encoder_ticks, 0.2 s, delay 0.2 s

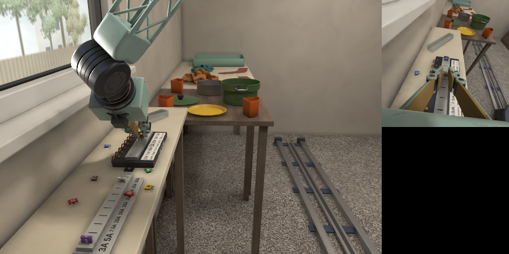R joints -6 61 79 -58 64 135, 947 -170 66, -1 -77 -64, -100 1 0, 18. Torso joints 154. Camera 734 696 376, 7 -94 -33, -100 -7 -1
1985,2743,2951,1387,2773,3584,18,154

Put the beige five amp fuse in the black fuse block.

1985,2745,2950,1387,2772,3584,12,154
